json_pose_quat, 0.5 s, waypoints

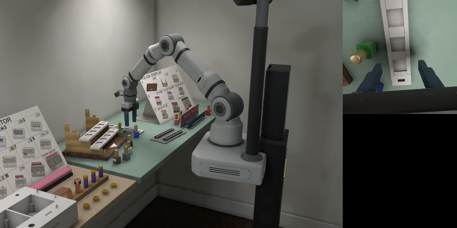R 629 -243 56, 0 0 -100, -14 -99 0, 66. Camera -242 1734 807, 29 -90 -31, -95 -31 1
{"arm": {"position": [0.629, -0.243, 0.056], "rotation": [0.002, -0.998, 0.069, 0.000], "gripper": 0.066}}

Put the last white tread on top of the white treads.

{"arm": {"position": [0.628, -0.242, 0.014], "rotation": [0.001, -0.998, 0.069, 0.000]}}
